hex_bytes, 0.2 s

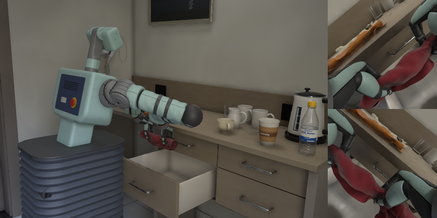R 18 498 1577, -12 99 11, 73 1 68, 2, tips 11 27 105, 14 41 105, 2 42 106. L -72 499 1675, 9 99 -12, -73 -2 -68, 3, tips 13 -26 105, 17 -41 105, 3 -41 106. Base. Camera 1259, 0 20 98, 100 -2 0

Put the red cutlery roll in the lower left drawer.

70081F8847DA7FA7F5FFF8008008008008008008008008008CD7E78CA82E7F9805FFF800800800800800800800800800800800800
